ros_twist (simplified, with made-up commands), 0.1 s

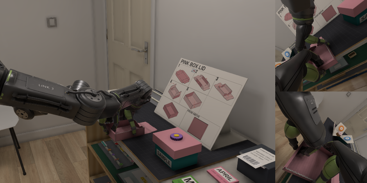R 575 4 834, 1 1 -100, 1 100 1, 96, tips 15 -19 119, 21 104 124, 3 103 125, -13 104 122, -28 99 105. L 490 -1 833, 3 0 -100, -100 -6 -3, 2, tips 15 -39 123, 23 -56 125, 6 -56 124, -10 -42 60, -21 -40 54. Base. Camera 118 -986 1362, 43 84 -32, 89 -46 0

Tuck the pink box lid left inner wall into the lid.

right_twist: {linear: {x: 0.000, y: 0.000, z: 0.000}, angular: {x: 0.00, y: 0.00, z: 0.00}}
right_gripper: {position: 0.093}
right_thumb: {thumb_x: 0.000, thumb_y: 0.000, thumb_z: 0.000}
right_index: {index_x: 0.000, index_y: 0.000, index_z: 0.000}
right_middle: {middle_x: 0.000, middle_y: 0.000, middle_z: 0.000}
right_ring: {ring_x: 0.000, ring_y: 0.000, ring_z: 0.000}
right_little: {little_x: 0.000, little_y: 0.000, little_z: 0.000}
left_twist: {linear: {x: -0.004, y: -0.001, z: 0.009}, angular: {x: 0.04, y: -0.32, z: 0.00}}
left_gripper: {position: 0.000}
left_thumb: {thumb_x: -0.001, thumb_y: -0.012, thumb_z: -0.005}
left_index: {index_x: 0.002, index_y: 0.010, index_z: -0.004}
left_middle: {middle_x: 0.001, middle_y: 0.010, middle_z: -0.004}
left_ring: {ring_x: -0.010, ring_y: -0.002, ring_z: -0.016}
left_little: {little_x: 0.000, little_y: 0.000, little_z: 0.000}
cmd_vel: {linear: {x: 0.000, y: 0.000}, angular: {z: 0.00}}
